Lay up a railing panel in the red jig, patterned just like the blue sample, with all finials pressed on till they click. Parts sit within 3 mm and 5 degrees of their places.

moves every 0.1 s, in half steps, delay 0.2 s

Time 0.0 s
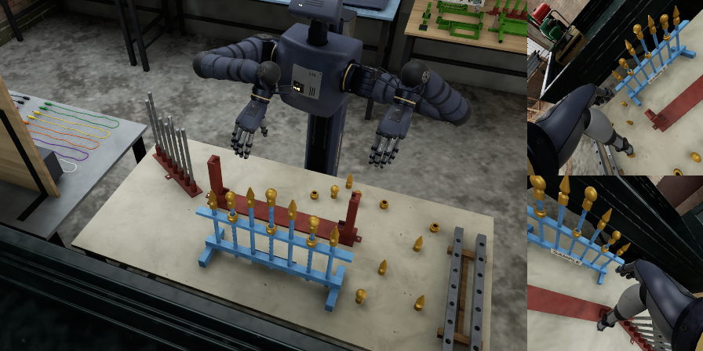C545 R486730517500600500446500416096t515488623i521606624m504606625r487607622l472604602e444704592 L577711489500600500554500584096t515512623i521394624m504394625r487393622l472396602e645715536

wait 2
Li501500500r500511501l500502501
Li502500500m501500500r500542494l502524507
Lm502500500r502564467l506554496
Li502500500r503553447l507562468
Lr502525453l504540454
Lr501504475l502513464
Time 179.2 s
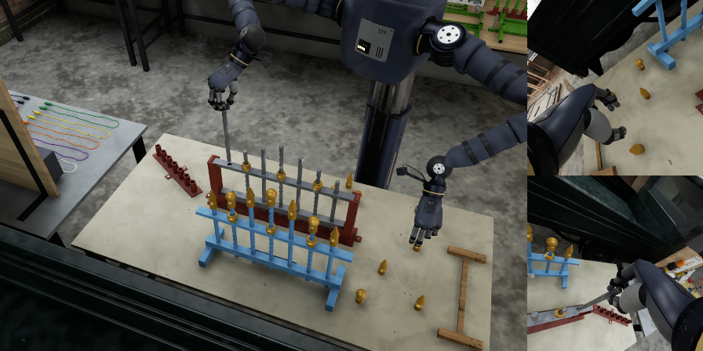C545 R464701527493600495418492443004t514536624i523553625m506557625r490543555l478542551e473645623 L610777463500600500531500595040t515481624i524426625m506426625r490460566l479461559e683680494

hold
hold
hold
hold
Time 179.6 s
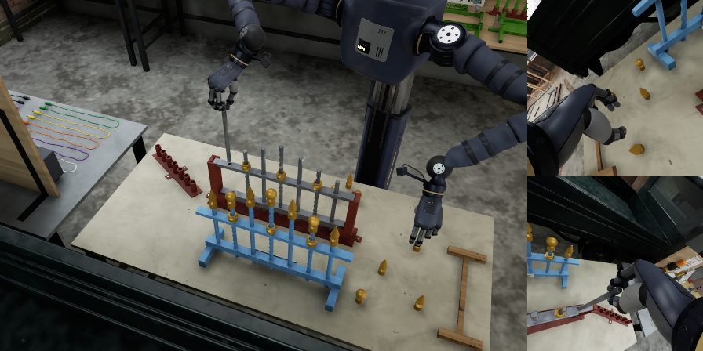C545 R464702527493600495418492443004t514536624i523553625m506557625r490543555l478542551e473646623 L610776463500600500531500595040t515481624i524426625m506426625r490460566l479461559e683680494

hold
hold
hold
R502496502
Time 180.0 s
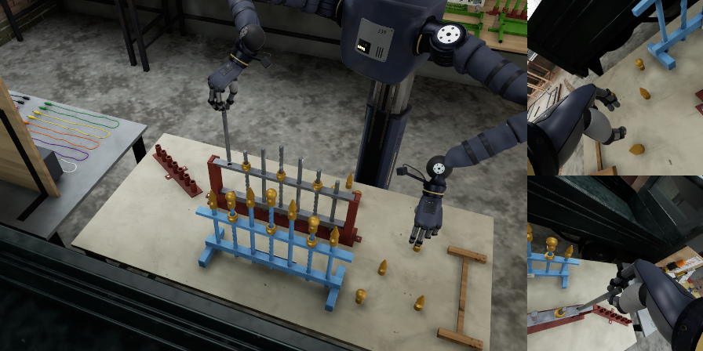C545 R464702527493600495418492443004t514536624i523553625m506557625r490543555l478542551e473646623 L610776463500600500531500595040t515481624i524426625m506426625r490460566l479461559e683680494

hold
hold
hold
R500502500t502513496
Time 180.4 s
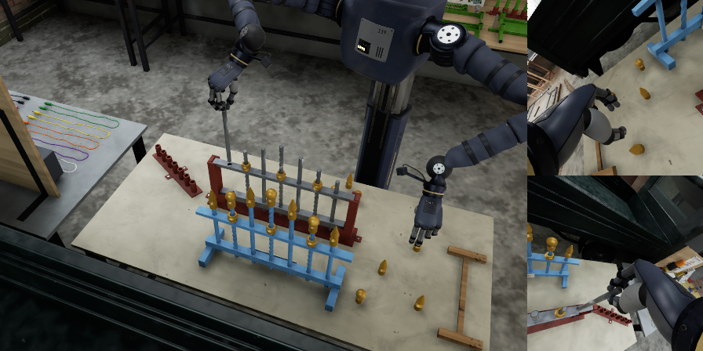C545 R464701527493600495418492443004t514536624i523553625m506557625r490543555l478542551e473645624 L610777463500600500531500595040t515481624i524426625m506426625r490460566l479461559e683680494

R500504500
R500506500
R500506500
R500506500
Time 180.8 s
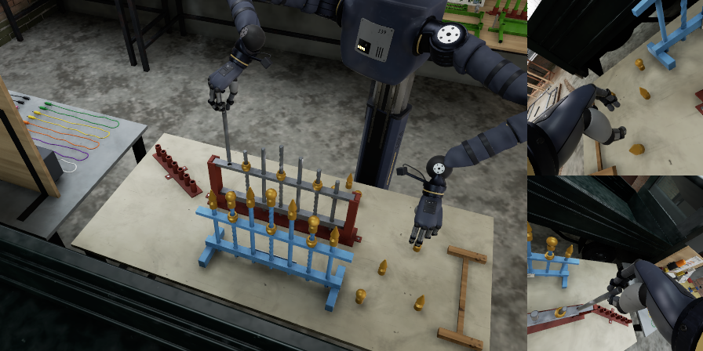C545 R464702527493600495418492443004t514536624i523553625m506557625r490543555l478542551e473646623 L610777463500600500531500595040t515481624i524426625m506426625r490460566l479461559e683680494

R500506500
R502510500
R502514500
R502510500
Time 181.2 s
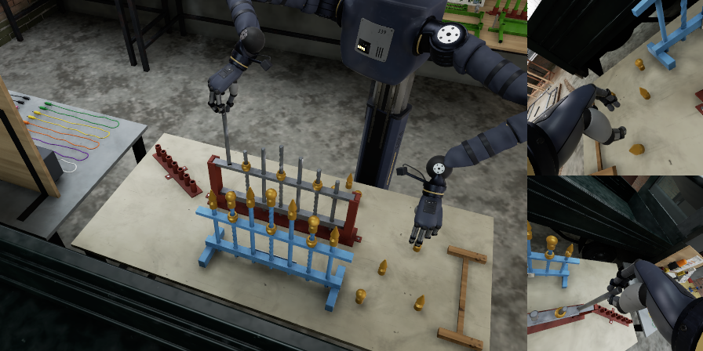C545 R463704527493600495418492443004t514536624i523553625m506557625r490543555l478542551e473647623 L610776463500600500531500595040t515481624i524426625m506426625r490460566l479461559e683680494

hold
hold
R500496502
hold
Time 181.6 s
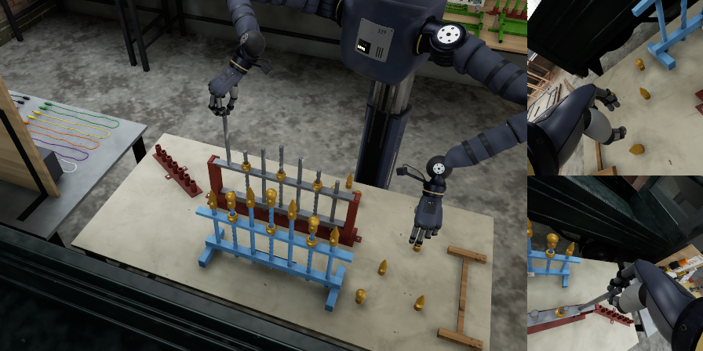C545 R464706527493600495418492443004t514536624i523553625m506557625r490543555l478542551e473648623 L610777463500600500531500595040t515481624i524426625m506426626r490460566l479461559e683680494

hold
R502516500
R504534500
R504546500
R502550500
R502568500
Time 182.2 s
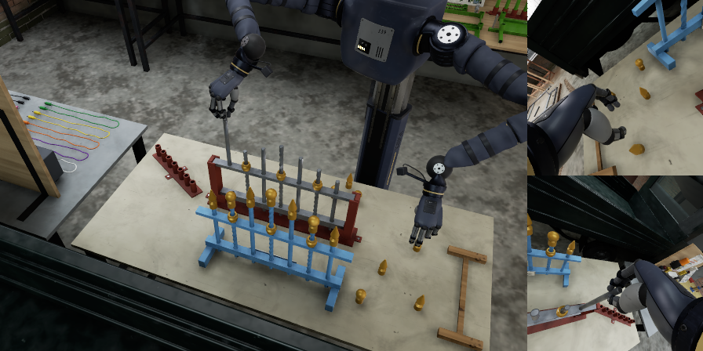C545 R464710527493600495418492443004t514536624i523553625m506557625r490543555l478542551e472649622 L610776463500600500531500595040t515481624i524426625m506426625r490460566l479461559e683680494

R502584500
R500588502
R500582502
R502566500m500491496e500530486
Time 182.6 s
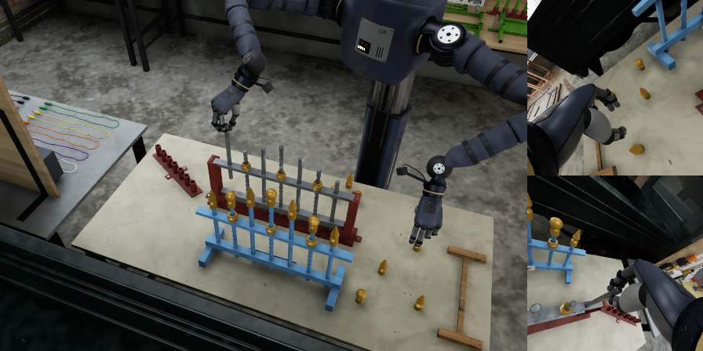C545 R464724527493600495418492443004t514536624i523553625m506557625r490543555l478542551e471656620 L610776463500600500531500595040t515481624i524426625m506426625r490460566l479461559e683680494

R502546500e502518486
R500536502
R502536502
R502544502
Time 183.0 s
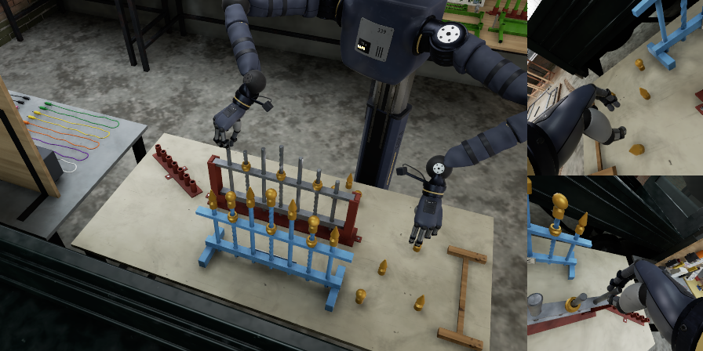C545 R464740527493600495418492443004t514535624i523553625m506557625r490543555l478542551e471664617 L610776463500600500531500595040t515481624i524426625m506426625r490460566l479461559e682680494

R500550500
R500542500
R500526500
R500510502
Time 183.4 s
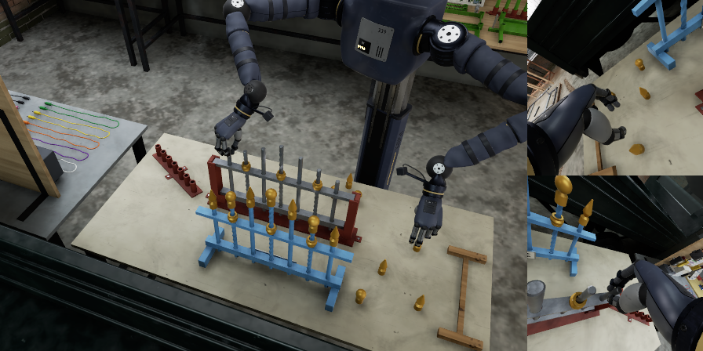C545 R464749527493600495418492443004t514535624i523553625m506556625r490543555l478542551e471668615 L610777463500600500531500595040t515481624i524426625m506426625r490460566l479461559e682680494

hold
hold
hold
R502500500t501510497i499495499m500494497
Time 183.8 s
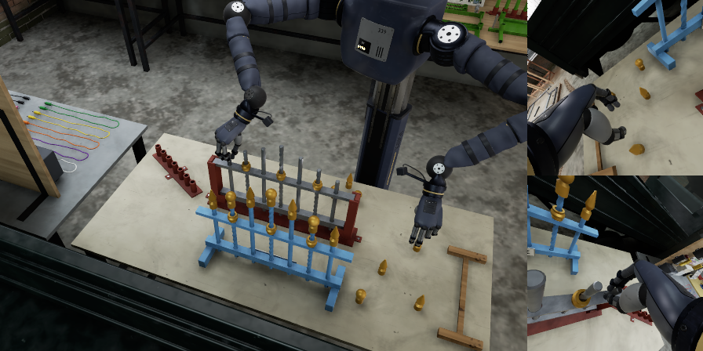C545 R464753527493600495418492443004t514535624i523553625m506556625r490543555l478542551e471671614 L610776463500600500531500595040t515481624i524426625m506426625r490460566l479461559e682680494

Rt500503499i500498499m500498499
Rt500499500i500501500m500501500
Rt500498500i500502500m500502500
Rt500497500i500504500m500503500
Rt500496500i500504500m500504500
